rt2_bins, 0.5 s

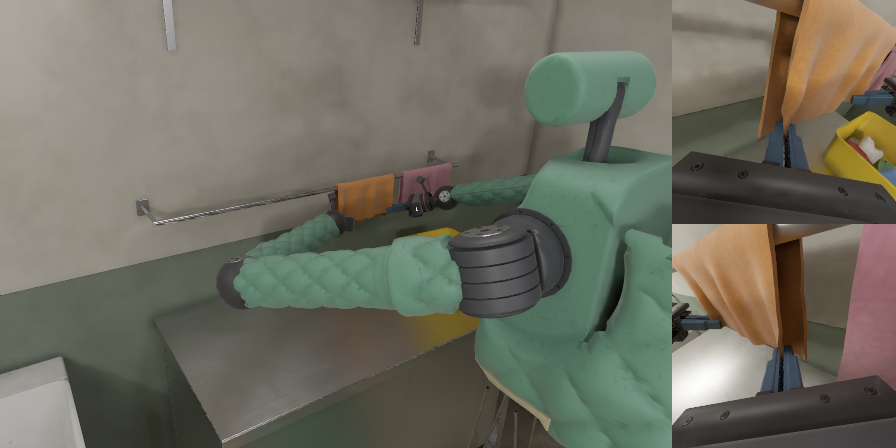R 911 -384 265, 77 55 -33, 58 -81 0, 3. L 940 -174 262, 61 -71 -34, -76 -65 0, 4. Base. Camera -270 881 948, 70 -60 -40, -64 -77 3

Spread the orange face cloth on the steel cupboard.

0 109 131 138 132 159 127 255 108 131 139 133 158 129 255 128 128 128
